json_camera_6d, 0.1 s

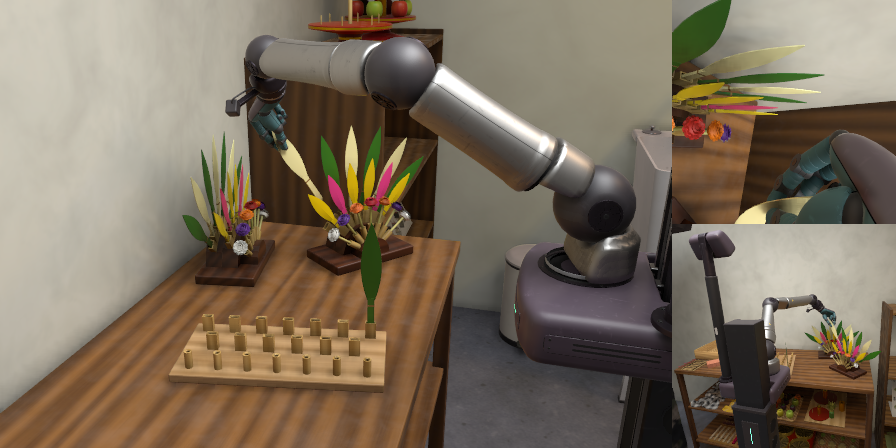R -113 -167 1380, 46 69 55, -65 -17 74, 0, tips 17 43 123, 22 55 124, 3 53 121, -10 40 67, -22 39 60. Base. Camera 619, -1 -94 -35
{"arm": {"position": [-0.113, -0.167, 1.380], "rotation": [-0.612, 0.699, -0.370, -0.645, -0.170, 0.745], "gripper": 0.000, "thumb": [0.017, 0.043, 0.123], "index": [0.022, 0.055, 0.124], "middle": [0.003, 0.053, 0.121], "ring": [-0.010, 0.040, 0.067], "little": [-0.022, 0.039, 0.060]}, "base": [0.000, 0.000, 0.000]}

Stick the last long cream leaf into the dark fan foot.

{"arm": {"position": [-0.111, -0.164, 1.383], "rotation": [-0.612, 0.699, -0.370, -0.646, -0.172, 0.744], "gripper": 0.000, "thumb": [0.019, 0.066, 0.112], "index": [0.020, 0.045, 0.119], "middle": [0.005, 0.045, 0.117], "ring": [-0.010, 0.040, 0.067], "little": [-0.021, 0.039, 0.060]}, "base": [0.000, 0.000, 0.000]}
